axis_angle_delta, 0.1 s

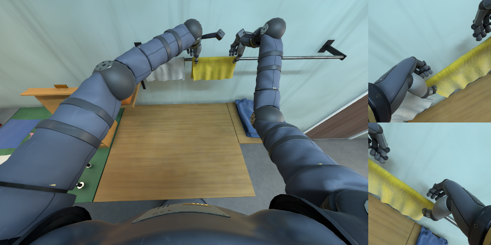R 762 -293 1269, 24 10 -96, 96 9 25, 37, tips 15 21 124, 21 72 125, 4 73 125, -13 73 122, -28 76 109. L 766 -101 1269, 24 -10 -97, -96 10 -25, 36, tips 15 -22 124, 21 -72 125, 4 -72 125, -13 -73 122, -28 -74 109. Base. Head -3 54. Camera 123 -4 1594, 58 -3 -81, -5 -100 0

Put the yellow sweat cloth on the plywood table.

right position: 0.1 0.1 -0.3; gripper: 3.7; thumb: 0.0 -0.1 0.0; index: 0.0 0.0 0.0; middle: 0.0 0.1 0.0; ring: 0.0 0.1 0.0; little: 0.0 0.0 0.0
left position: 0.0 0.0 -0.4; rotation: 0.48 -0.87 0.13 0.1; thumb: 0.0 0.0 0.0; index: 0.0 0.0 0.0; middle: 0.0 0.1 0.0; ring: 0.0 0.0 0.0; little: 0.0 0.0 0.0
base: 0.0 0.0 0.0
head: 0.1 0.0
